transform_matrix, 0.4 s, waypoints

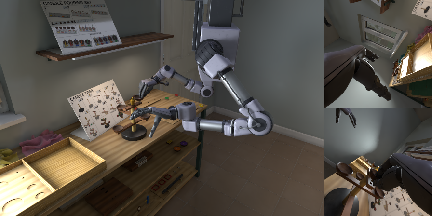R 427 -111 247, 38 46 -80, 37 71 59, 0, tips 15 38 124, 21 51 125, 5 51 126, -12 43 55, -28 41 51. L 314 365 310, 59 53 -61, -77 13 -62, 96, tips 15 12 123, 26 -105 124, 5 -106 125, -16 -106 122, -40 -102 103. Base. Camera 86 1252 851, 14 -89 -44, -99 -16 1
right matrix: -0.845 0.374 0.382 0.427 0.525 0.713 0.464 -0.111 -0.099 0.593 -0.799 0.247; gripper: 0.000; thumb: 0.015 0.038 0.124; index: 0.021 0.051 0.125; middle: 0.005 0.051 0.126; ring: -0.012 0.043 0.055; little: -0.028 0.041 0.051
left matrix: 0.253 -0.770 0.586 0.314 -0.836 0.132 0.533 0.365 -0.488 -0.625 -0.610 0.310; gripper: 0.096; thumb: 0.015 0.012 0.123; index: 0.026 -0.105 0.124; middle: 0.005 -0.106 0.125; ring: -0.016 -0.106 0.122; little: -0.040 -0.102 0.103
base: 0.000 0.000 0.000

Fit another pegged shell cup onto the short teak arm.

right matrix: -0.847 0.384 0.368 0.428 0.525 0.714 0.463 -0.111 -0.085 0.585 -0.807 0.243; thumb: 0.020 0.071 0.108; index: 0.020 0.033 0.117; middle: 0.005 0.037 0.117; ring: -0.012 0.042 0.056; little: -0.028 0.040 0.051
left matrix: 0.253 -0.770 0.586 0.314 -0.836 0.132 0.533 0.365 -0.488 -0.624 -0.610 0.309
